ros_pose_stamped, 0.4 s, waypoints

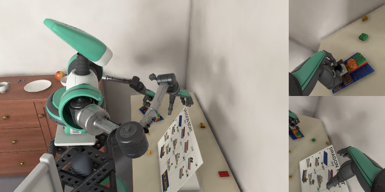R 482 -130 1044, 0 -1 -100, 83 56 0, 96, tips 15 -12 123, 21 106 124, 4 106 125, -13 107 122, -28 104 102. L 439 311 792, 0 -1 -100, -97 -26 0, 8, tips 17 -30 107, 18 -62 108, 7 -45 63, -10 -43 56, -22 -41 51. Base. Camera 151 -1099 1700, 15 85 -50, 98 -18 -2
right_pose: {position: {x: 0.4819, y: -0.1305, z: 1.0435}, orientation: {x: 0.471, y: 0.882, z: -0.002, w: 0.003}}
right_gripper: {position: 0.0960}
right_thumb: {thumb_x: 0.0150, thumb_y: -0.0120, thumb_z: 0.1231}
right_index: {index_x: 0.0211, index_y: 0.1056, index_z: 0.1242}
right_middle: {middle_x: 0.0040, middle_y: 0.1063, middle_z: 0.1253}
right_ring: {ring_x: -0.0125, ring_y: 0.1067, ring_z: 0.1216}
right_little: {little_x: -0.0281, little_y: 0.1044, little_z: 0.1022}
left_pose: {position: {x: 0.4390, y: 0.3107, z: 0.7919}, orientation: {x: 0.793, y: -0.609, z: 0.003, w: 0.002}}
left_gripper: {position: 0.0082}
left_thumb: {thumb_x: 0.0173, thumb_y: -0.0303, thumb_z: 0.1069}
left_index: {index_x: 0.0182, index_y: -0.0617, index_z: 0.1082}
left_middle: {middle_x: 0.0066, middle_y: -0.0452, middle_z: 0.0631}
left_ring: {ring_x: -0.0098, ring_y: -0.0430, ring_z: 0.0562}
left_little: {little_x: -0.0222, little_y: -0.0415, little_z: 0.0511}
base: {forward: 0.0000, left: 0.0000, turn_left: 0.000}

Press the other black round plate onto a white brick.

right_pose: {position: {x: 0.4817, y: -0.1298, z: 1.0431}, orientation: {x: 0.471, y: 0.882, z: -0.002, w: 0.003}}
left_pose: {position: {x: 0.4397, y: 0.3086, z: 0.7843}, orientation: {x: 0.795, y: -0.606, z: 0.008, w: 0.000}}
left_gripper: {position: 0.0000}
left_thumb: {thumb_x: 0.0173, thumb_y: -0.0333, thumb_z: 0.1048}
left_index: {index_x: 0.0193, index_y: -0.0551, index_z: 0.1049}
left_middle: {middle_x: 0.0066, middle_y: -0.0448, middle_z: 0.0632}
left_ring: {ring_x: -0.0102, ring_y: -0.0424, ring_z: 0.0575}
left_little: {little_x: -0.0219, little_y: -0.0415, little_z: 0.0510}
base: {forward: -0.0002, left: -0.0001, turn_left: 0.000}
